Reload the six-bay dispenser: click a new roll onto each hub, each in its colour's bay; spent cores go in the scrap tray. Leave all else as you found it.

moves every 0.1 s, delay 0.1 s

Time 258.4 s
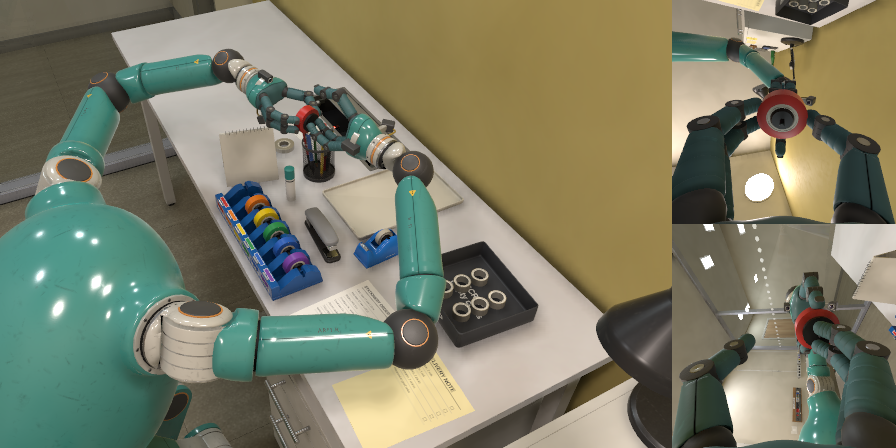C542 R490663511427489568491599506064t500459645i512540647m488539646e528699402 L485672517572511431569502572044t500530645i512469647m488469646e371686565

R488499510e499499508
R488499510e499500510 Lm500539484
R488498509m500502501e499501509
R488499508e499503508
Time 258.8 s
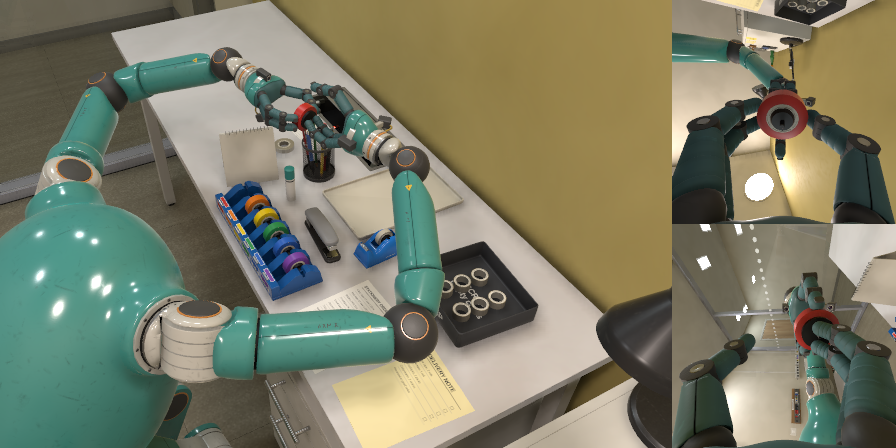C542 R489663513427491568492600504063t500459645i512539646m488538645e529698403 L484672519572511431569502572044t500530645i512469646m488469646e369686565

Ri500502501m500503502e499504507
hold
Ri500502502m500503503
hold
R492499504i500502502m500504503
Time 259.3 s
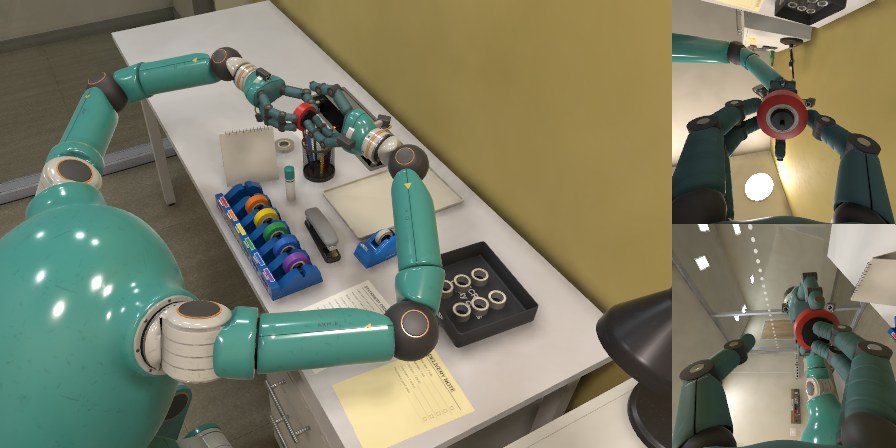C542 R489663513427492568493600504063t500459645i512539646m488539645e529697404 L484672519572511431569502572044t500530645i512469646m488469646e369687565

R495500501i500503502
R500504497
R504508493
R504516494
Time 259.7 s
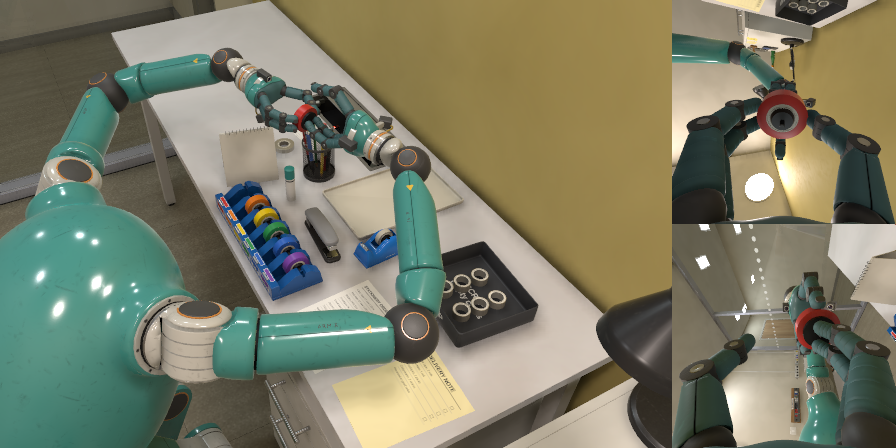C542 R490663511427491568492600504064t500459645i512540647m488540647e529697402 L484673518571511431569502572044t500530645i512469646m488469646e370687565

R501524498i500500499m500503501
R495523504t500501500i500500499m500501499
R490514509t500507499i500496498m500495498
R489506511t500502500i500497499m500499498
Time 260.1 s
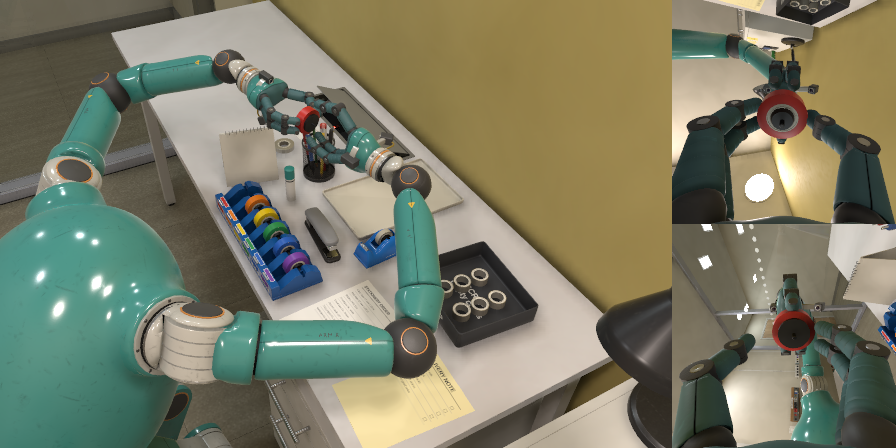C542 R490671511427489568490599506066t500459645i512541647m488543648e528704401 L485673517571511431569502572044t500530645i512469646m488469646e371687565

R491501508t500502500i500498500m500499499
R495499505t500507500i500494500m500495500
R497500503t500503500i500497500m500496500
Rt500510500i500489500m500489500
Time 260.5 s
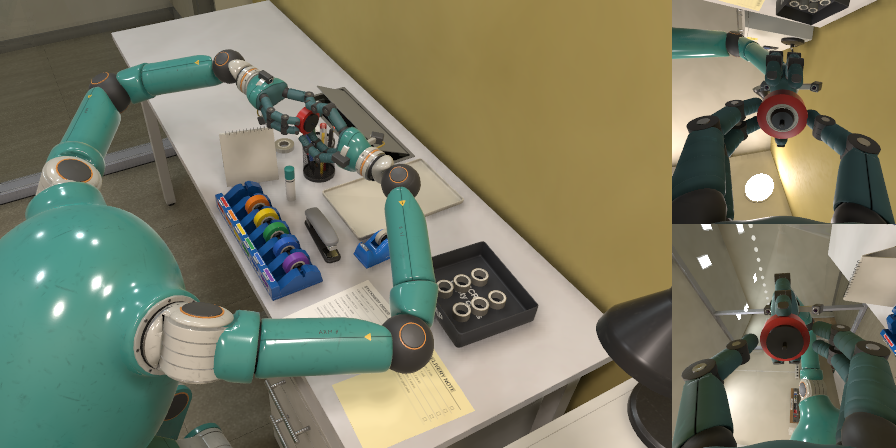C542 R486673514427489567490599506058t500463645i512538646m488540646e528705404 L485672517571511431569502572044t500530645i512469646m488469646e371687565

Rt500499500i500488500m500488500
Rt500499500i500495500m500495500
Rt500506499
R500499500t500518496i500494498m500494498
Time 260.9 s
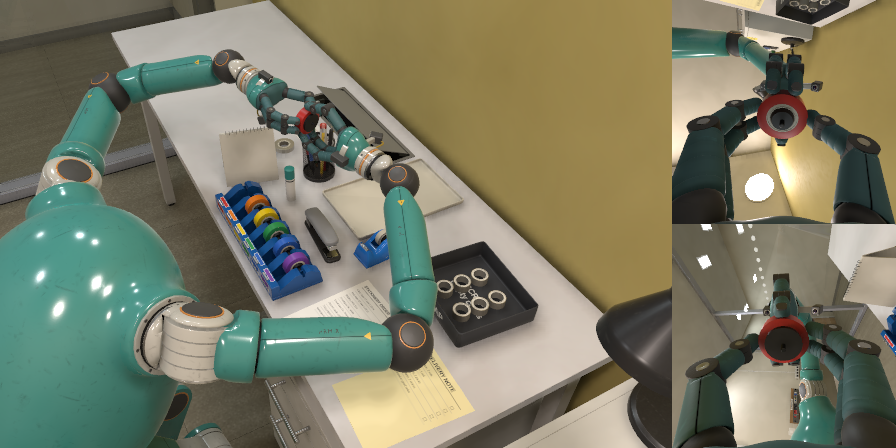C542 R486673515427489568490599506050t500464646i512531647m488531647e528705404 L485672517571511431569502572044t500530645i512469646m488469646e371687565

Rt500525493i500487496m500487496
Rt500524493i500484496m500484496
Ri500482496m500483496
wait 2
Lt500474491i500521494m500521494
Lt500499500i500501500m500501500
Lt500501500i500499500m500499500
Lt500502500i500498500m500498500
Lt500503500i500497500m500497500
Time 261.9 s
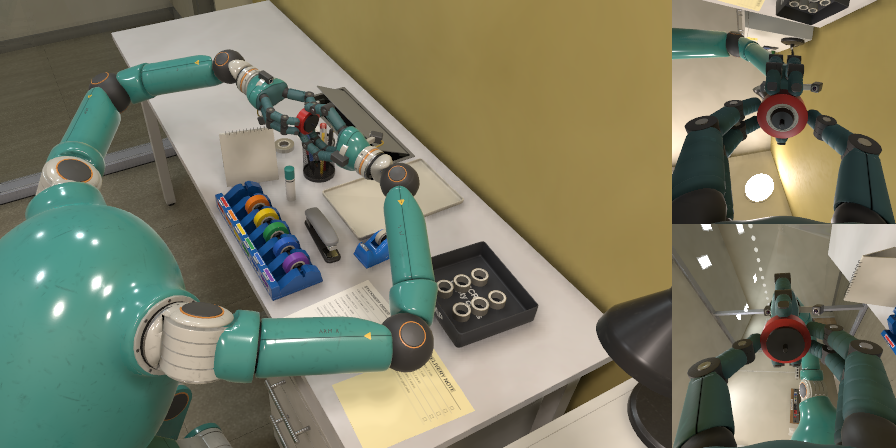C542 R486673515427489568490599506046t500469645i512532646m488532646e528705404 L485673517571511431569502572049t500533645i512467647m488467647e371687565

Lt500507500i500493500m500493500
Lt500512500i500489500m500491500
Lt500509500i500492500
Li500496500
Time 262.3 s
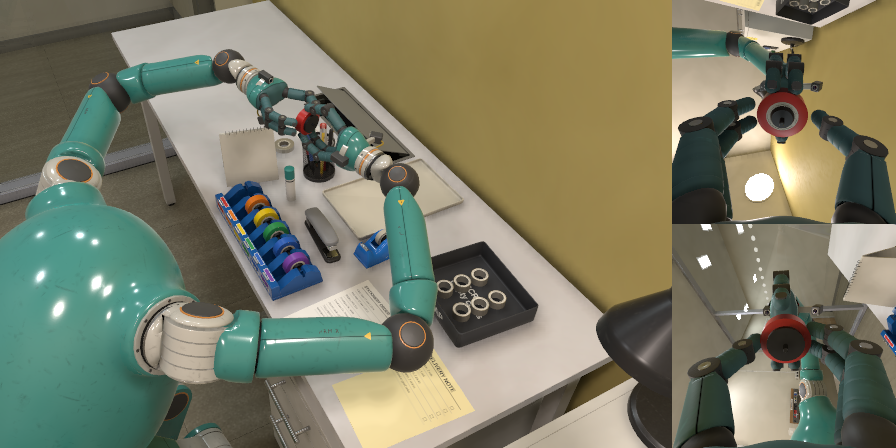C542 R486673515427489568490599506046t500469645i512532646m488532646e528705404 L485672517571511431569502572065t500542645i512459647m488460647e371687565

hold
R500499500499500499500 L500500500501500502500
R500498500496500496500 L500499500504500505500
R500497500491499490500 L500497499509501509500
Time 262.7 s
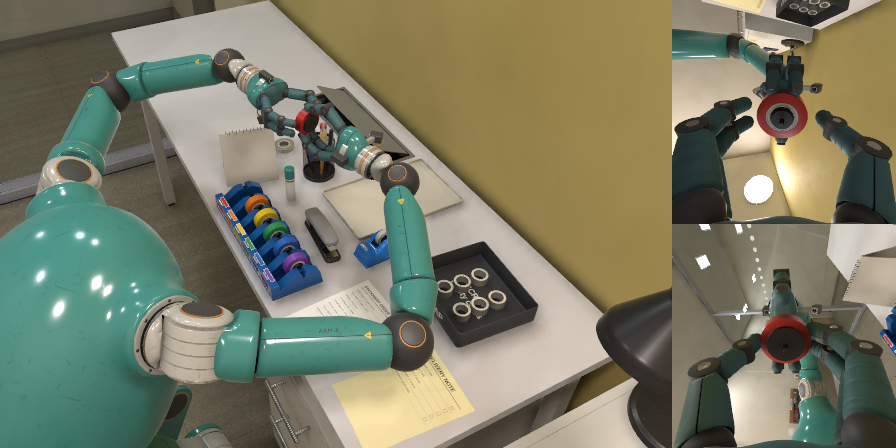C542 R486673515427491568492600505046t500469645i512532646m488532646e528704404 L485673517571514431569503572070t500544645i512457647m488457647e371686565

R499496500486499484500 L500497498514501515500
R499495500483499482500 L500496499518500520500
R500495501482499482500 L501495499521500522500
R500496501485499485500 L502495498521499522500
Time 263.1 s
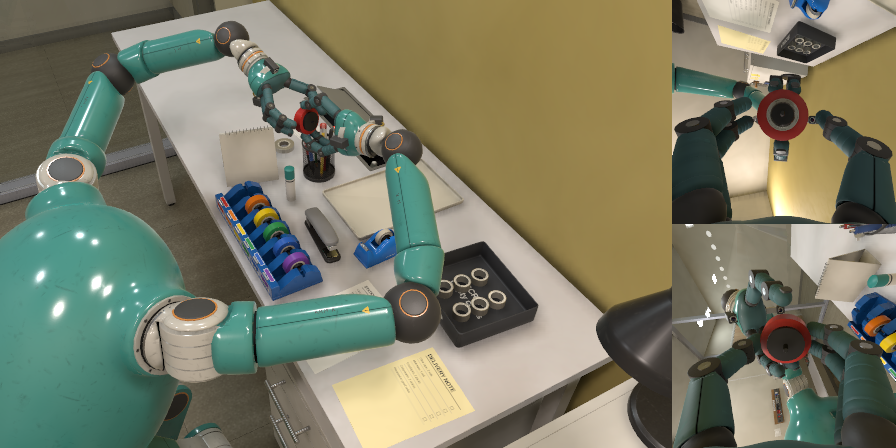C542 R485672515427522565515597483046t500469645i512532646m488532646e529688405 L485672516563545437569503572070t500544645i512457647m488457647e376674563

R500498500490500490500e495473507 L502496498521499522500e535461483
R500499500495500495500 L502496497521500522500e537463479
L502496496520500522500e539466475
R500500500500500499500 L502498497517500518500t500496501i500502500m500503500
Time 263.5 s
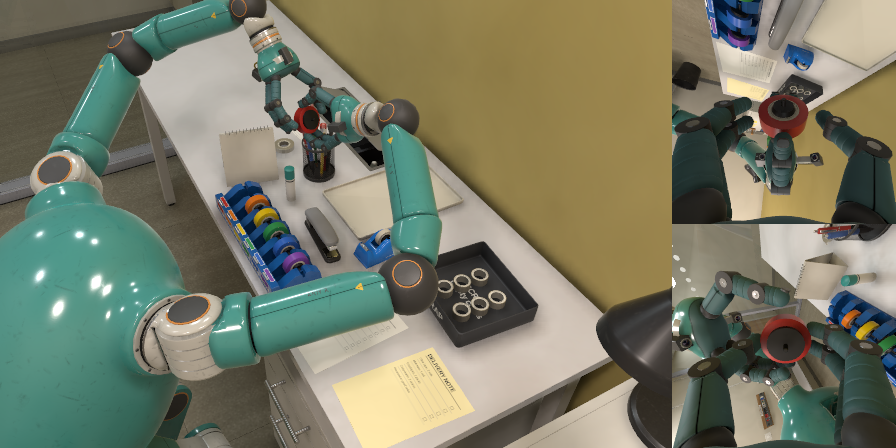C542 R486671515431540560528592471046t500469645i512532646m488532646e527675409 L485671516542580458568502573070t500544645i512457647m488457647e391658556

L501498498512500512500t500484499i500512499m500512499
L500499499506500506500t500495500i500503500m500503500
Lt500483497i500514498m500513498
L500500500500501501500t500506500i500497500m500496500
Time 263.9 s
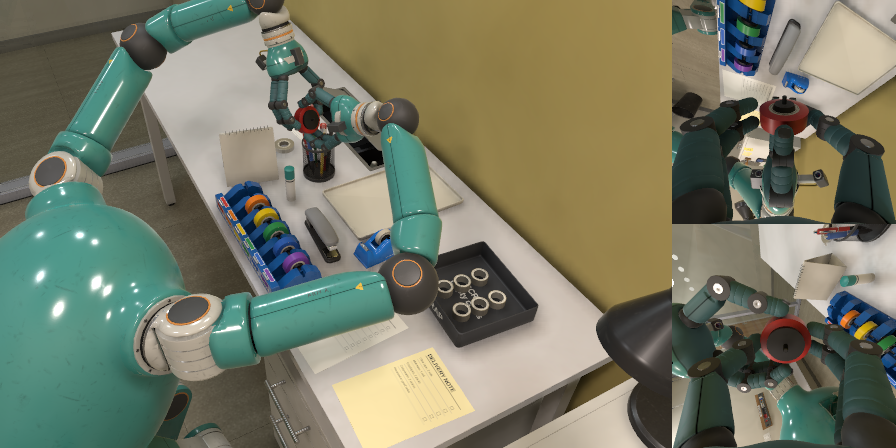C542 R485671515431540561528591471046t500469645i512532646m488532646e527675409 L485670516529591471567502574055t500535645i512463646m488464646e402649548

Lt500507501
L500500499500500500500t500509501i500493501m500494501
Lt500504500i500497500
R500500500 Lt500501500i500499500m500499500
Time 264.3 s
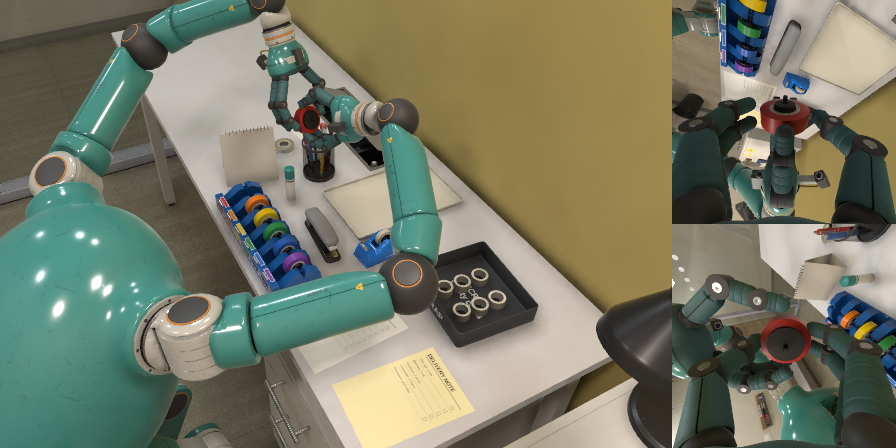C542 R486671515431540561528591471046t500469645i512532646m488532646e527675409 L485670516528591471568502573063t500541646i512461647m488461646e402649548

Lt500499500
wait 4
R499500500
hold
hold
hold
L501501500500499501500t500492500i500508500m500508500
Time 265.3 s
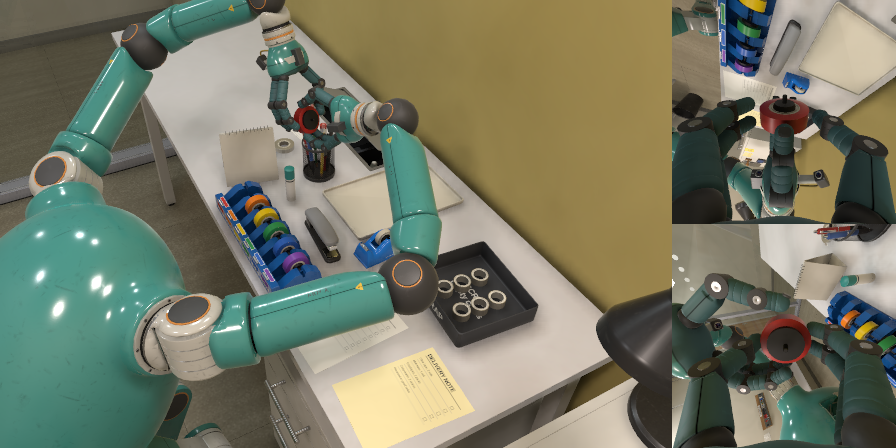C542 R485672515431540561528592471046t500469645i512532646m488532646e527675409 L485670516529591471568502574063t500541645i512460647m488460646e402649548

L502501500t500495500i500505500m500505500
L501501500501499501500t500495500i500505500m500505500
Lt500495500i500501500m500505500
L500500500500500500500t500495500
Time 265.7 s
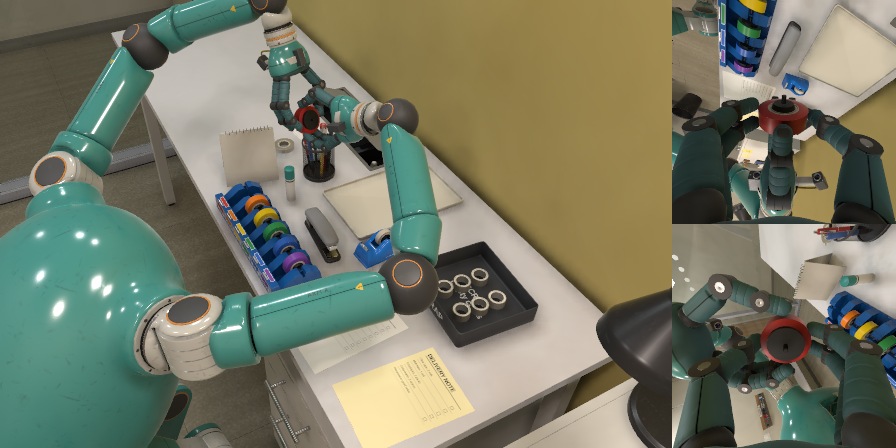C542 R485672515431540561528592471046t500469645i512532646m488532646e527675409 L486671516528592472567503575053t500535646i512465647m488465646e403649548

Lt500499500m500500501
Lt500496499i500505499m500504499
Lt500490498i500509499m500508499
Lt500487497i500511498m500511498
hold
Lt500486497i500512498m500511498
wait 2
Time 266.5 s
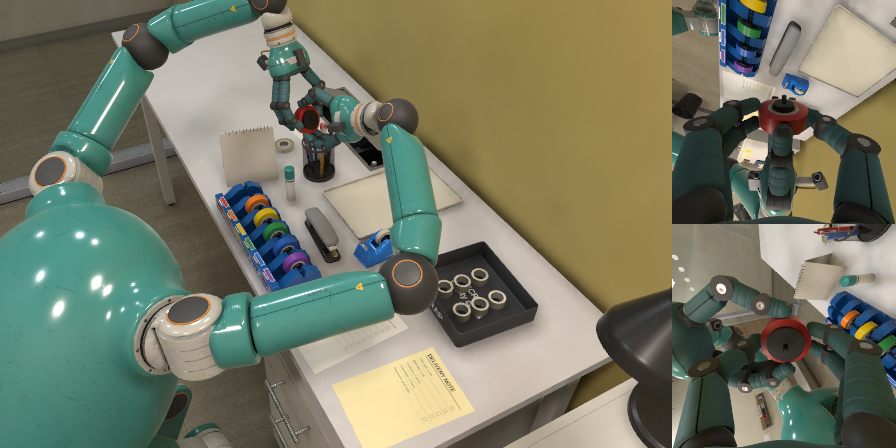C542 R485672515431540561528592471047t500468645i512533646m488533646e527675409 L486671516528592472567503574048t500532645i512466646m488467647e403649548

Rt500511497i500491498m500491498
Rt500501500i500499500m500499500
Rt500499500i500501500m500502500
Rt500497500i500503500m500503500
Rt500497500i500504500m500504500
Rt500494500i500505500m500505500
Ri500503500m500503500
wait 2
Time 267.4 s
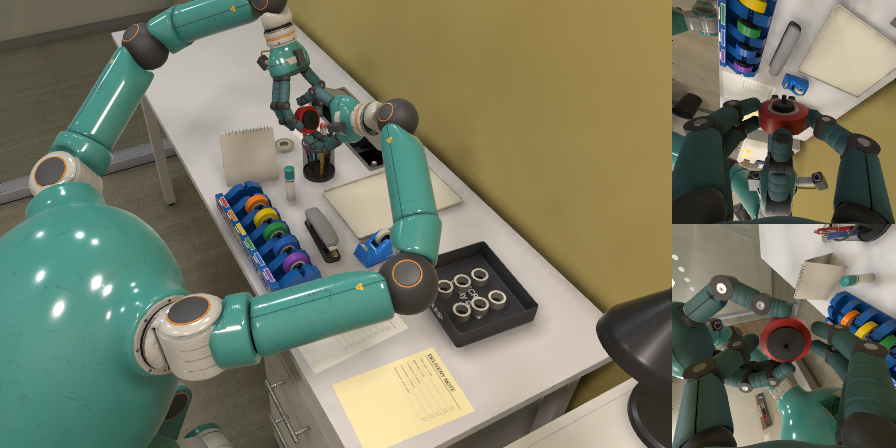C542 R485671515431540561528592471058t500462645i512538647m488538647e527675409 L486671516528592472567503574048t500532645i512467646m488467647e403649548

hold
R502499499 L499500501
R505497496 L497502502
R511494490 L494505504502504499500
R518490484 L491508506505511497500
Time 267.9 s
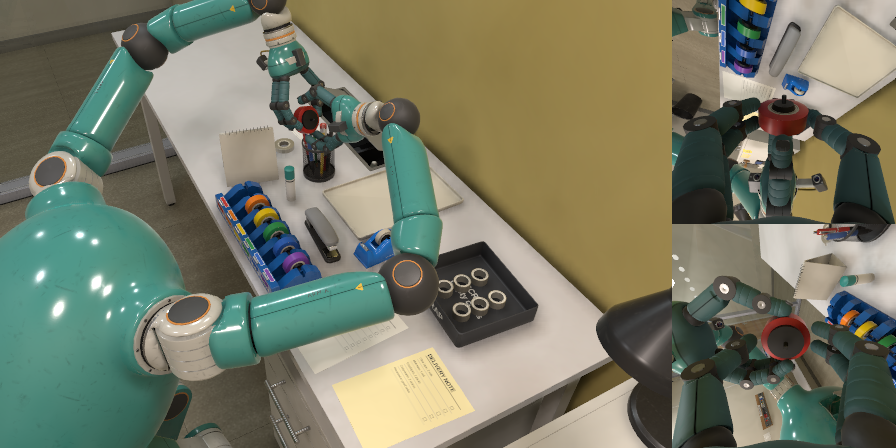C542 R486671514431540561528592471060t500461645i512538647m488538647e527675408 L485671516528592472567503574048t500532645i512467646m488467647e402649548

R522487480 L488512507508519495500
R523487479 L487516507511528493500
R521488481 L487518506514534492500
R516491486 L487518505515536491500
